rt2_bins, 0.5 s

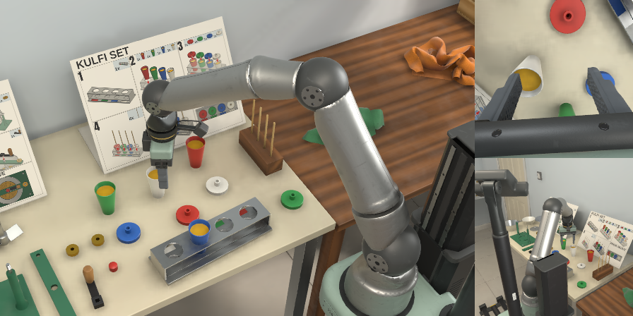R 336 -451 133, 0 0 -100, 50 87 0, 72. Base. Camera 759 550 1299, -37 -59 -72, -87 49 4

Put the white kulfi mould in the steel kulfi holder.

0 130 91 108 128 128 128 89 128 128 128
